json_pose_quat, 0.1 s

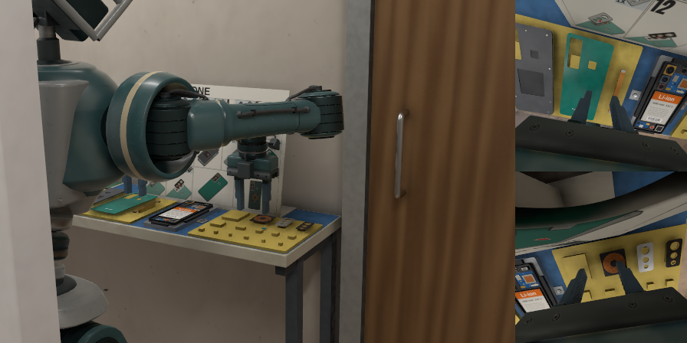R 490 -138 40, 0 0 -100, 5 -100 0, 54. L 435 164 54, -1 1 -100, 1 -100 -1, 34. Base. Camera -867 -923 527, 84 48 -25, 49 -87 -1
{"right": {"position": [0.490, -0.138, 0.040], "rotation": [0.001, -1.000, -0.023, -0.001], "gripper": 0.054}, "left": {"position": [0.435, 0.164, 0.054], "rotation": [0.003, -1.000, -0.003, 0.003], "gripper": 0.034}, "base": [0.000, 0.000, 0.000]}

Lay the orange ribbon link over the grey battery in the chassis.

{"right": {"position": [0.491, -0.158, 0.032], "rotation": [-0.001, -1.000, -0.025, -0.001]}, "left": {"position": [0.438, 0.144, 0.042], "rotation": [-0.001, -1.000, -0.002, 0.002], "gripper": 0.017}}
